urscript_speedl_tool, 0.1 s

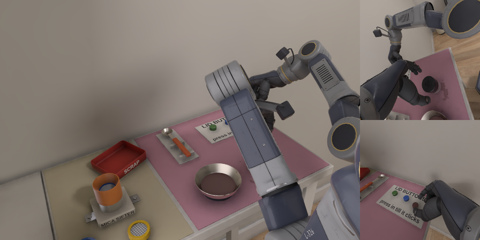R 173 489 827, -48 80 -35, -58 0 82, 15, tips 15 26 124, 15 69 125, 6 43 74, -10 40 66, -21 39 60. L 151 450 599, 0 100 6, -63 5 -78, 73, tips 15 -2 124, 24 -90 125, 6 -91 125, -10 -40 64, -22 -40 57. Base. Camera 1358, -4 53 85, 100 7 0

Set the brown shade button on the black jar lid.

speedl(in_tool([0.000, 0.000, 0.000, 0.00, 0.00, 0.00]), a=5) # right
rq_move(204) # right
set_thumb([0.000, 0.000, 0.000]) # right
set_index([0.000, 0.000, 0.000]) # right
set_middle([0.000, 0.000, 0.000]) # right
set_ring([0.000, 0.000, 0.000]) # right
set_little([0.000, 0.000, 0.000]) # right
speedl(in_tool([-0.097, 0.108, -0.119, 0.37, -0.23, -0.46]), a=5) # left
rq_move(63) # left
set_thumb([0.000, 0.000, 0.000]) # left
set_index([0.000, 0.000, 0.000]) # left
set_middle([0.000, 0.000, 0.000]) # left
set_ring([0.000, 0.002, 0.016]) # left
set_little([-0.008, -0.001, 0.012]) # left
set_base([0.000, 0.000, 0.00])
